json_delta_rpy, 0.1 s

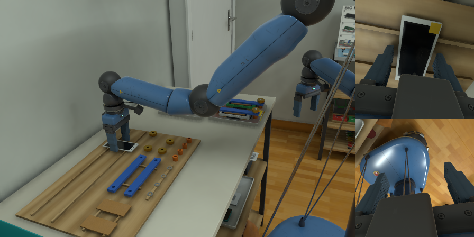R 243 -261 -10, 0 0 -100, -26 -97 0, 94. L 593 448 27, 0 0 -100, 37 -93 0, 68. Base. Camera -242 944 567, 66 -62 -44, -70 -71 -6

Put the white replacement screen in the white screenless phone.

{"left": {"grip": 0.53}}
